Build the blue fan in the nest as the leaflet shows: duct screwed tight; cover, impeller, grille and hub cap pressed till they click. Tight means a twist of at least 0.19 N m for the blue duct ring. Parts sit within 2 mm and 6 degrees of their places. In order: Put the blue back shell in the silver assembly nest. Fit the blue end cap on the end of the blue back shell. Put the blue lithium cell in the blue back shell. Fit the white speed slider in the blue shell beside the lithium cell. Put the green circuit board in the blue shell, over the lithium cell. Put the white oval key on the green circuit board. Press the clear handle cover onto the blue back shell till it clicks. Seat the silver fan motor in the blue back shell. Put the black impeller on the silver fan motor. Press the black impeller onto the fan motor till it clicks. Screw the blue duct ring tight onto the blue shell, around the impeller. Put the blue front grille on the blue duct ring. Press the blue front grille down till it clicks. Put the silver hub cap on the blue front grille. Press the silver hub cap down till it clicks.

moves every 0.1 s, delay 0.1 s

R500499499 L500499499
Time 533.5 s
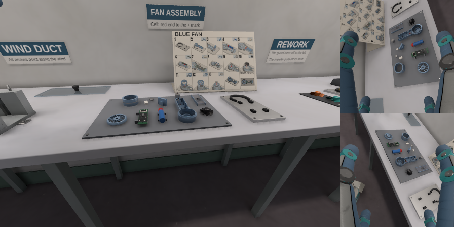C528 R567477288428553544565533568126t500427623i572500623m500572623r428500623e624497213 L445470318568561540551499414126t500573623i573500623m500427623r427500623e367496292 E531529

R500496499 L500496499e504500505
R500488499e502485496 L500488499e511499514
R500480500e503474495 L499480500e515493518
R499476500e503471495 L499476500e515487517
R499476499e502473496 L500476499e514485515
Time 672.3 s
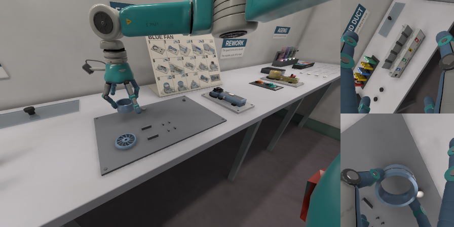C531 R466541348493600507568500573050t500468622i585500617m500531623r418500619e545484341 L396469211487562578599498517126t500573623i573500623m500427623r427500623e385501142 E462532

R547470519523490516500
R551475520523489511500
R553479523520489504500i496500502
R554484525515490496500i496500502
R555488527510490491500
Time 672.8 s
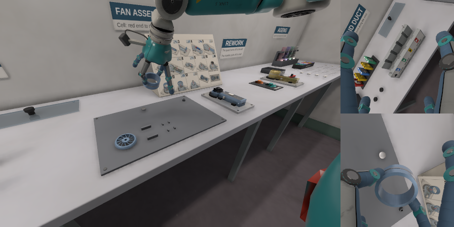C531 R491527360472587540555481581050t500468622i579500620m500531623r416500618e581474340 L396469211487561578599498517126t500573623i573500623m500427623r427500623e385501142 E462532

R556492528507490488500
R557495527506491487500
R557498527506491486500
R556501528504491486500
R556505528499490486500
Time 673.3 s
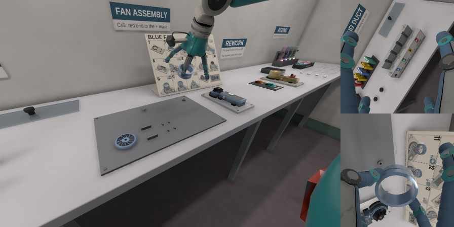C531 R522525375484587547533460586050t500468622i576500622m500531623r416500618e601464331 L396469211487561578599499517126t500573623i573500623m500427623r427500623e385501142 E462532

R555509528490490485500
R553513529480490485500
R549518527473489488500
R543526524471489492500
R534530518477491496500
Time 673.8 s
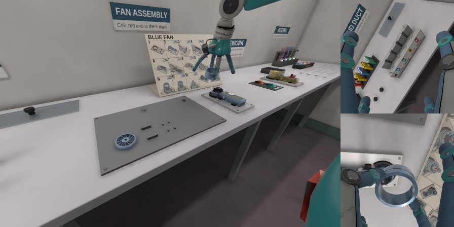C531 R551533388499599516507485599050t500468622i576500622m500531623r416500618e600465332 L396469211487561578599499517126t500573623i573500623m500427623r427500623e385501142 E462532

R521528510488495499500
R510520504497498499500
R503509501
hold
hold
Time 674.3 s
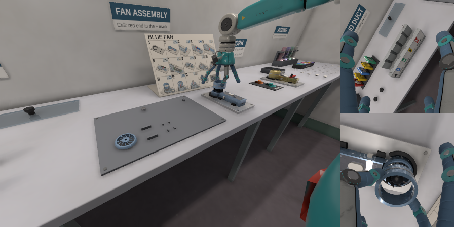C531 R558544392501600499501501600050t500468622i576500622m500531623r416500618e596471334 L396469211487561578599499517126t500573623i573500623m500427623r427500623e385501142 E462532

hold
R500503499500500501500
R499508499
R499508500
R500505500
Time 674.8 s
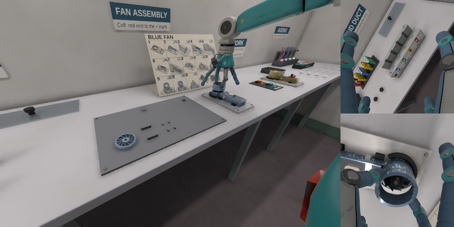C531 R558547392500600499501501600050t500468622i576500622m500531623r416500618e596473334 L396469211487562578599499517126t500573623i573500623m500427623r427500623e385501142 E462532

hold
R500499499500499500500
hold
R500499500
hold
R501500500
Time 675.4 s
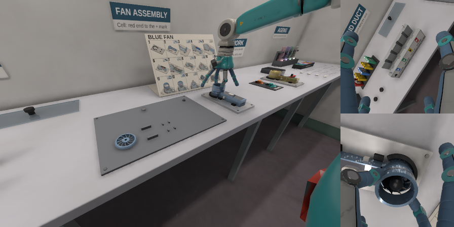C531 R558548392500600499500501600050t500468622i576500622m500531623r416500618e596473334 L396469211487561578599499517126t500573623i573500623m500427623r427500623e385501142 E462532

R500502499
R500502499
R500502499
R501502500
R501502500
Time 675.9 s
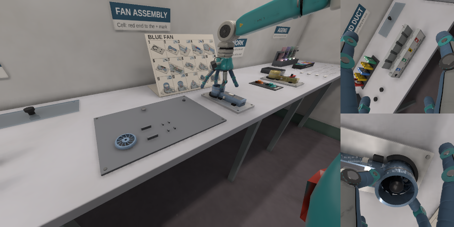C531 R558549392500600499500501600050t500468622i576500622m500531623r416500618e596474334 L396469211487561578599499517126t500573623i573500623m500427623r427500623e385501142 E462532

R500500500500501500500
hold
hold
hold
R500501500500511500500
R500501500501523500500
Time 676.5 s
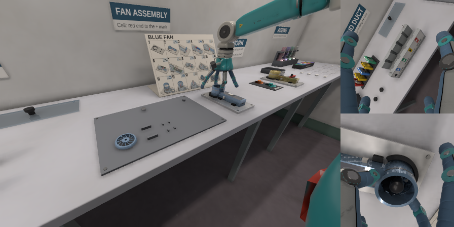C531 R558549392500600499502501600050t500468622i576500622m500531623r416500618e595474335 L396469211487561578599499517126t500573623i573500623m500427623r427500623e385501143 E462532

R500501500501535500500
R500501500500544500500
R500501500500551501500
R500501500500554501500
R500501500500556501500
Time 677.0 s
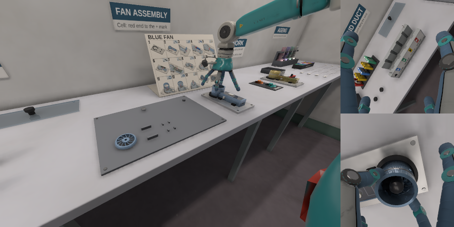C531 R558549392499600500569501572050t500468622i576500622m500531623r416500618e596474334 L396469211487561578599499517126t500573623i573500623m500427623r427500623e385501143 E462532

R500501500500556500500e499496500
R500501500500556500500
R500501500500556501500
R500501500500556501500
R500501500500556501500
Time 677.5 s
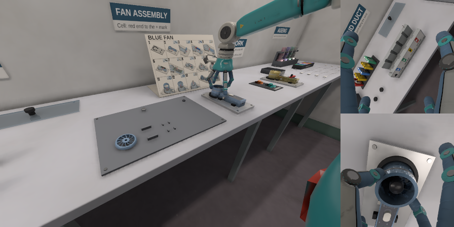C531 R558550392499600500598502478050t500468622i576500622m500531623r416500618e596473334 L396470211487561578599499517126t500573623i573500623m500427623r427500623e385501143 E462532

R500501500500557500500
R500501500500557500500
R500501500501556501500
R500501500501556501500
R500501500500556501500
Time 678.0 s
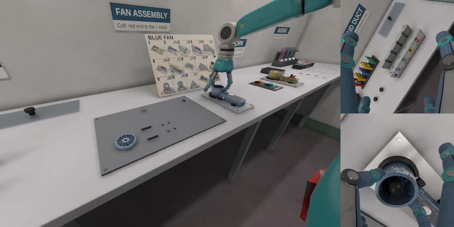C531 R558550392499600502532502405050t500468622i576500622m500531623r416500618e596472334 L396470211487561578599499517126t500573623i573500623m500427623r427500623e385501143 E462532

R500501500500556500500
R500501500500552500500
R500501500501547500500e498496501
R500501500501540501500
R500501500500532501500
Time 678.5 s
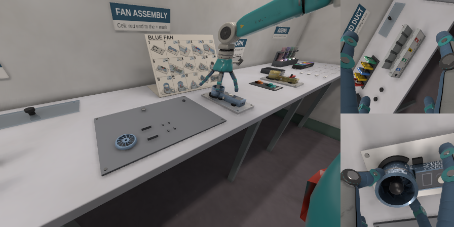C531 R558550392500600502443502418050t500468622i576500622m500531623r416500618e596471334 L396470211487561578599499517126t500573623i573500623m500427623r427500623e385501143 E462532

R500501501500524500500
R500501501500518500500
R500501500500515500500
R500501500500514500500
R500501501500514500500
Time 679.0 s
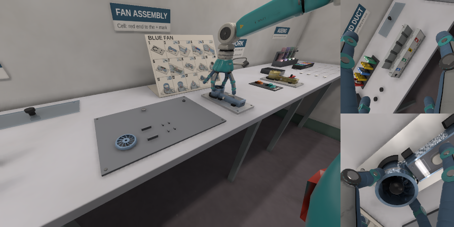C531 R558550392500600501417501445050t500468622i576500622m500531623r416500618e595471335 L396470211487561578599499517126t500573623i573500623m500427623r427500623e385501143 E462532

R500501500500514500500
R501501500501514500500
R501501501500514500500
R500501500500514500500
R500501500500514500500
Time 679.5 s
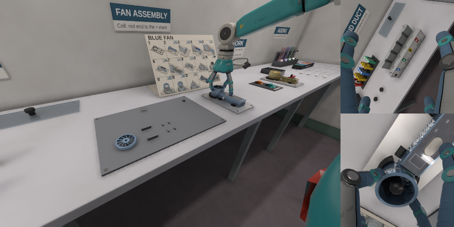C531 R558550392500600501406501467050t500468622i576500622m500531623r416500618e595471335 L396470211487561578599499517126t500573623i573500623m500427623r427500623e385501143 E462532

R501501500500514500500
R501501500500513500500
R501501501500511500500
R500499500500498500500
hold
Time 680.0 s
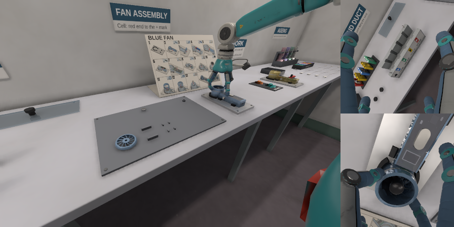C531 R558550392500600501401501486050t500468622i576500622m500531623r416500618e595471335 L396470211487561578599499517126t500573623i573500623m500427623r427500623e385501143 E462532

hold
hold
hold
hold
Rt500521492m500471488
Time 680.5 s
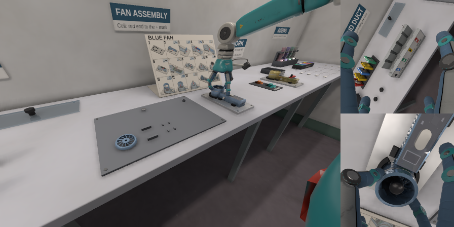C531 R558550392500600501402501481050t500468622i576500622m500531623r416500618e595471335 L396470211487561578599499517126t500573623i573500623m500427623r427500623e385501143 E462532

Rt500506498m500491498
Rt500499500m500501500
Rt500498500m500502500
Rt500497500m500503500
Rt500496500i501500499m500504500
Rt500495500i510500494m500505500r494500496
Rt500497500i512500494r492500494
Ri512500493r494500495
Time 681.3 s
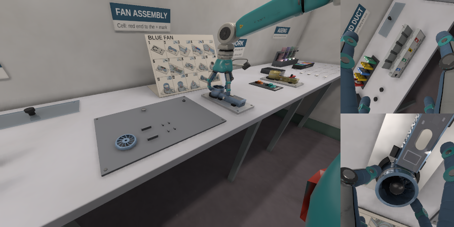C531 R558550392500600501402501481063t500461623i583500618m500538623r413500616e595471335 L396470211487561578599499517126t500573623i573500623m500427623r427500623e385501142 E462532

Ri512500492
Rt500500501i506500495r497500497
Rr495500496
R501497500i504500497r495500496
R501494500i504500496r496500497
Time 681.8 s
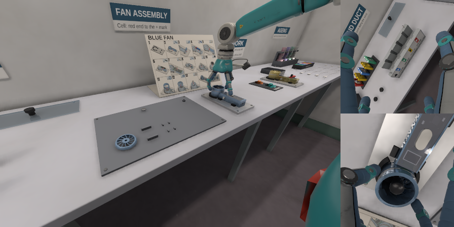C531 R558550392501600501402501481065t500461623i593500611m500539623r410500614e595471335 L396470211487561578599499517126t500573623i573500623m500427623r427500623e385501142 E462532

R500490500i503500497r497500497
R500488499r497500497
R500488499r497500497
R500492499r497500498
R500496500
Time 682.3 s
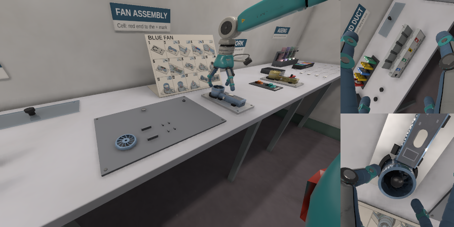C531 R558546392500600501402501481065t500461623i596500608m500539623r409500613e596469334 L396470211487561578599499517126t500573623i573500623m500427623r427500623e385501143 E462532

hold
Rr496500496
R500497499t500499500m500501500
R498488497
R494478493502498500500
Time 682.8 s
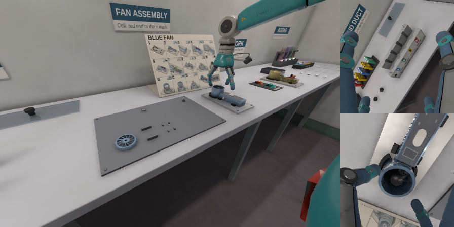C531 R557544391501600501402501481065t500461623i596500608m500539623r405500609e597468334 L396470211487562578599499517126t500573623i573500623m500427623r427500623e385501142 E462532

R483471483510495501500
R472467473518492502500
R464471465524489503500
R458478460527488504500
R454485456522487505500
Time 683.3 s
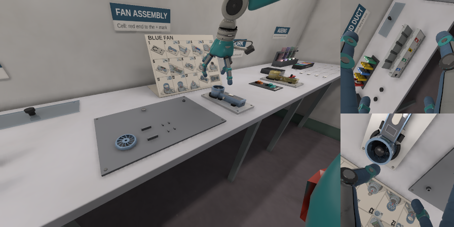C531 R542529378495594535406507467066t500460623i596500608m500540623r404500608e606458327 L396470211487561578599499517126t500573623i573500623m500427623r427500623e385501143 E462532

R452488455514486505500
R451492455506485503500
R451495456500485502500e477508516
R452498456498486501500e470509519
R452501456498486501500e465513520
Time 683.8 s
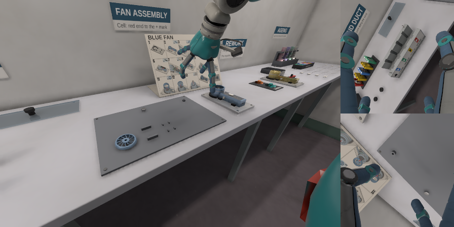C531 R515526355479588542417507445066t500460623i596500608m500540623r404500608e597461333 L396469211487561578598499517126t500573623i573500623m500427623r427500623e385501142 E462532

R452504456498485501500
R453507457498485501500
R453510458494486499500e450519515
R453514458490486494500e441518512
R453520460486487486500e430517508
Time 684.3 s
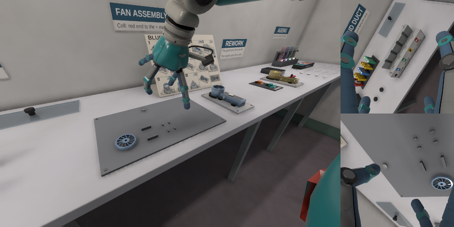C531 R489531332472592527435503424066t500460623i596500608m500540623r404500608e571471342 L396470211487561578598499517126t500573623i573500623m500427623r427500623e385502143 E462532

R454525462482487480500e424517501
R460533466484489480500e428521493
R467539471488491483500
R480537480493494490500
R491529491497497497500
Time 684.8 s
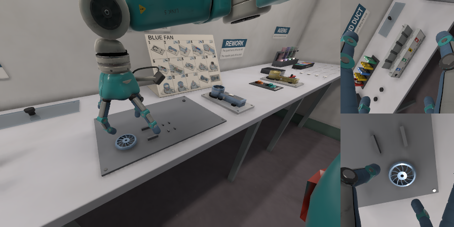C531 R471549315500600500450500413066t500460623i596500608m500540623r404500608e538483339 L396470211487562578598499517126t500573623i573500623m500427623r427500623e385501142 E462532

R498516498500499500500
R500505499
hold
hold
hold
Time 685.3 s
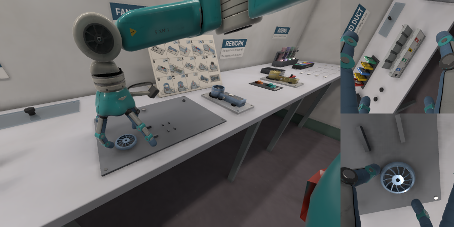C531 R470554315500600500451500413066t500460623i596500608m500540623r404500608e537485338 L396470211487561578599499517126t500573623i573500623m500427623r427500623e385501142 E462532

hold
R502506499
R503514499
R502514499
R500509499
R500504499
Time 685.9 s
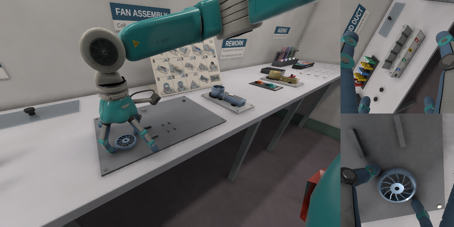C531 R470559314500600500451500413066t500460623i596500608m500539623r404500608e537488338 L396470211487561578599499517126t500573623i573500623m500427623r427500623e385501142 E462532

hold
hold
Rt500505500m500496501
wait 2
Rt500505500m500495500
Rt500506500m500495500
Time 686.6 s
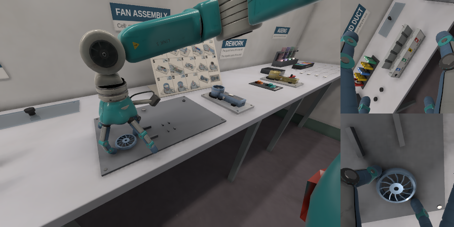C531 R470559314500600500451500413061t500464623i596500608m500538623r404500608e537489338 L396470211487561578599499517126t500573623i573500623m500427623r427500623e385501143 E462532

hold
Rt500506500m500495500
Rt500506500m500495500
Rt500506500m500495500
Rt500504499i499500501m500495499r501500501
Rt500506497i498500502m500490497r503500503
Ri496500504r505500504
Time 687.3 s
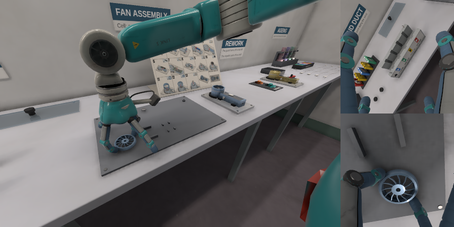C531 R470559315500600500451500413053t500469624i596500608m500535624r404500608e537488338 L396470211487561578599499517126t500573623i573500623m500427623r427500623e385501143 E462532

R501500500t500508498i495500504m500489498r505500504
R502491501i495500504m500490498r505500504
R504478503500499500500i495500504r505500504
R510463508502496503500t500507498i495500504r506500504
R519454515505494506500i494500504r506500504
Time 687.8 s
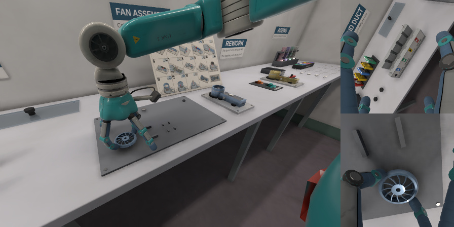C531 R471553315499600500452500412051t500470623i590500614m500534623r411500614e540484340 L396470211487562578599499517126t500573623i573500623m500427623r427500623e385501142 E462532

R529455523511492512500i494500504r506500504
R536462529516489517500r506500503
R540469533520487516500i496500502r506500503e570473503
R542475535521488511500e564475495
R543480537519488503500
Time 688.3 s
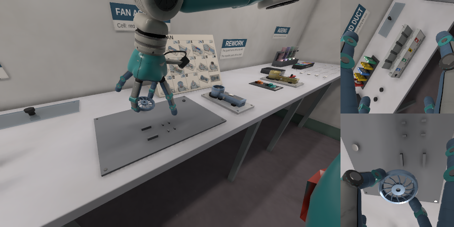C531 R488533330474593524468515407051t500470623i583500619m500534623r420500619e572469342 L396469211487561578599499517126t500573623i573500623m500427623r427500623e385501143 E462532

R544484538515488496500i497500501
R544488539512489491500
R544490540510489488500
R545493540508489487500
R545496540507489487500
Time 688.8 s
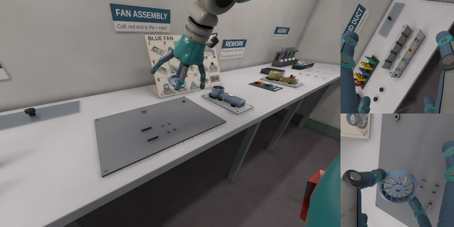C531 R512527351477588541492540409051t500470623i579500620m500534623r421500620e596460333 L396471211487562578599498517126t500573623i573500623m500427623r427500623e386502143 E462532

R545499540507489487500
R544501540506489487500
R544504540500488486500
R544507541493488485500
R543512541484488486500e496499502
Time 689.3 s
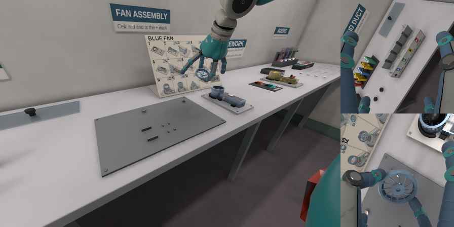C531 R536528373490590542522543412051t500470623i579500620m500534623r421500620e606456326 L396470211487561578599499517126t500573623i573500623m500427623r427500623e386502143 E462532

R541516539477487488500
R535521535476487492500
R531527530478489495500
R522528520486492498500
R512523510
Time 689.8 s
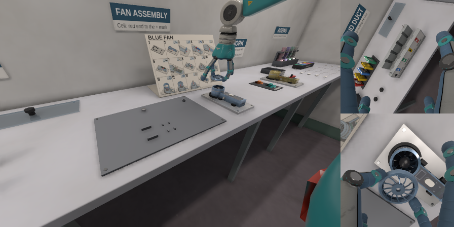C531 R556539390500600503545503411051t500470623i579500620m500534623r421500620e596463334 L396470211487561578599499517126t500573623i573500623m500427623r427500623e385501142 E462532

R505513503499498500500
hold
hold
R500499500
hold
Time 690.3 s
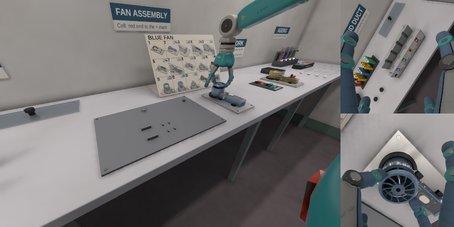C531 R558545392500600501547501412051t500470623i579500620m500534623r421500620e595465334 L396470211487561578599499517126t500573623i573500623m500427623r427500623e385501143 E462532

R500501500500501499500
R500503501
R500503502
R500502501
hold
hold
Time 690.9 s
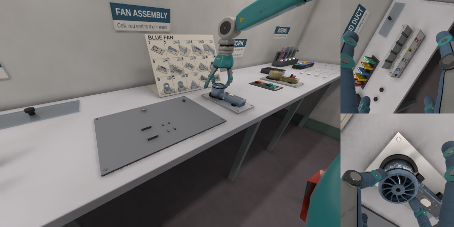C531 R557546392500600500547500412051t500470623i579500620m500534623r421500620e594466335 L396470211487561578599499517126t500573623i573500623m500427623r427500623e385501142 E462532

R501500500499500500500
hold
R500501499
R500501499
R500501499
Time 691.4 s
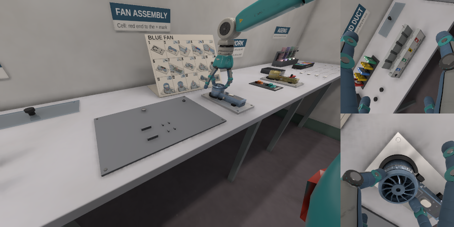C531 R558547392500600500547499412051t500470623i579500620m500534623r421500620e593467335 L396470211487561578599499517126t500573623i573500623m500427623r427500623e385501142 E462532

R500501500
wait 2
R500499500t500505499m500492499
Rt500502500m500497500
Rt500499500m500501500
R501498499t500498500m500502500
R501496499t500496500m500503500
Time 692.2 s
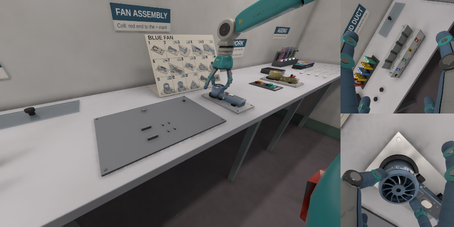C531 R558547392500600500547499412054t500468623i579500620m500536623r421500620e593467335 L396470211487561578599499517126t500573623i573500623m500427623r427500623e385501143 E462532

R500494500m500503500
R500492500t500497500i501500499m500502500r499500499
R500492500t500497500i508500495m500499500r492500495
Ri513500493m500499500r490500494
Rr486500491
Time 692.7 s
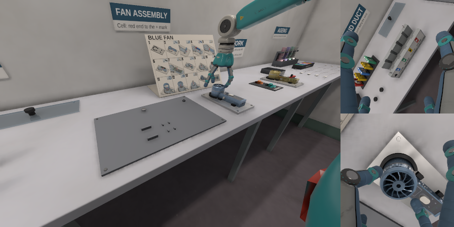C531 R557545392500600500547499412060t500464624i585500617m500537623r416500617e594466335 L396470211487561578599499517126t500573623i573500623m500427623r427500623e385501143 E462532

R501498499i508500495
Ri505500495r492500494
Rt500505500i504500496m500496500
R502497499t500512500m500488500
R503496498t500503499m500497499
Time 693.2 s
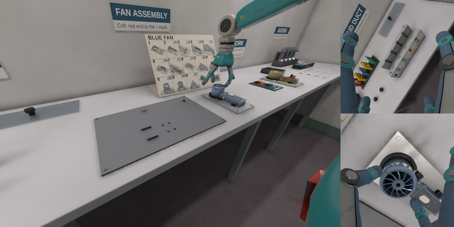C531 R558544392501600500547499412053t500467624i592500612m500534623r405500609e594465335 L396470211487561578599499517126t500573623i573500623m500427623r427500623e385501142 E462532

R502497498501500500500t500506498i502500498m500491498r502500502
Rt500504500i504500496m500494500r499500500
Rt500505499i504500497m500495499r500500501
Rt500501501i505500496m500499501r499500499
Rt500501500m500498500
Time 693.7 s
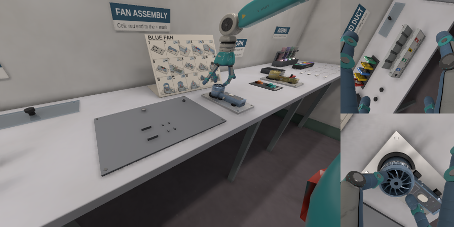C531 R558544392501600500547500411038t500474623i593500611m500526622r404500609e595465334 L396470211487561578599499517126t500573623i573500623m500427623r427500623e385501142 E462532

Rt500505499i500500499m500493498r502500502
Rt500501500i501500499m500498500r499500500
R500500499t500505499i499500501m500494498r503500502
R500502499t500498501i503500497m500503502r499500499
R500505500r498500498
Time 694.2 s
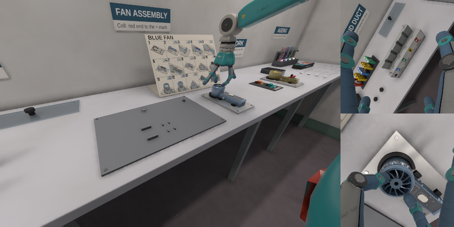C531 R558544392501600500547500412030t500478622i594500611m500521622r407500612e595465334 L396470211487561578599499517126t500573623i573500623m500427623r427500623e385501143 E462532

R501506500r498500498
R501506500i503500497m500502500r497500497
R501509499r497500497
R501511499t500498501m500502501r497500497
R501512499
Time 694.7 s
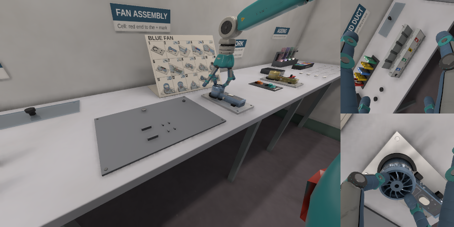C531 R558546392500600501546501411034t500477622i594500611m500524622r407500611e594466335 L396470211487561578599498517126t500573623i573500623m500427623r427500623e385502143 E462532

R501512499t500498501i502500498m500502501
Rt500502499i501500499m500496499r498500498
Rt500504499i498500502m500494499r501500500
Ri496500503r503500502
Ri496500503r503500502
Ri496500503r499500500
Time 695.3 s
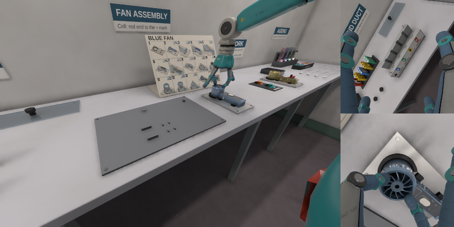C531 R558546393500600502546501411034t500477622i590500614m500525621r413500616e594466335 L396470211487561578599498517126t500573623i573500623m500427623r427500623e385502143 E462532

R501505498t500501500i501500500m500496500r496500497
R501499498t500496501i504500496m500502501r492500493
R501494499t500492502i506500495m500507502r492500494
R501491500t500492502i503500497m500508502
R500490500t500494501r496500497
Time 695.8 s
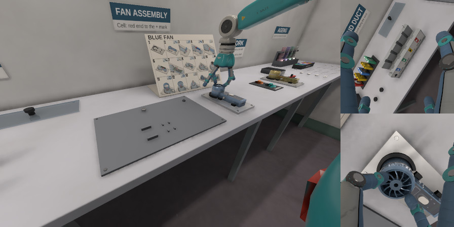C531 R558544392501600500547500412043t500472623i592500613m500528623r406500610e595465334 L396470211487561578599499517126t500573623i573500623m500427623r427500623e385501142 E462532

R500492500i503500497
R500495499i503500498m500501500r499500499
hold
hold
Ri504500496
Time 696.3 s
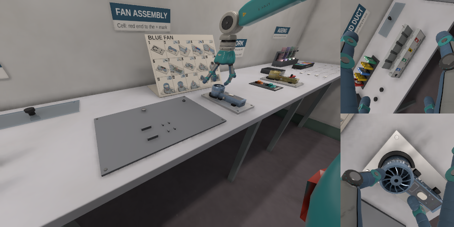C531 R558542392501600500547500412048t500469623i593500611m500531623r405500610e595464334 L396470211487561578599499517126t500573623i573500623m500427623r427500623e385501143 E462532

R500497500t500505500m500495500
R499489499t500509500m500491500
R495479498502500501500t500504499i501500500m500494499r499500499
R483470492510500501500t500503500i501500499m500497500r498500498
R470466485520500502500t500501500m500499500
